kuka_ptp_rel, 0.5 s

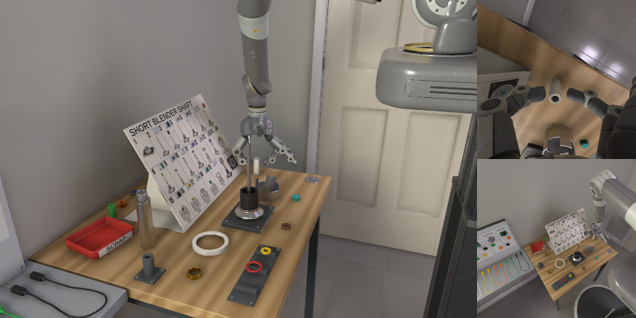R joints 4 74 -32 94 56 39 70, 525 -264 815, 0 0 -100, -91 -41 0, 33, tips 0 -29 158, 30 125 156, 0 27 161, -30 125 157. Torso joints 949. Base. Camera 155 885 1326, 33 -87 -38, -94 -35 -1

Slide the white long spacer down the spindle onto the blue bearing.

PTP_REL {A1 0.06, A2 -0.02, A3 0.04, A4 0.01, A5 -0.03, A6 -0.03, A7 -0.01}
GRIP(15.5)
SET_thumb({thumb_x 0.0, thumb_y 3.5, thumb_z 0.1})
SET_middle({middle_x 0.0, middle_y -7.2, middle_z 0.0})
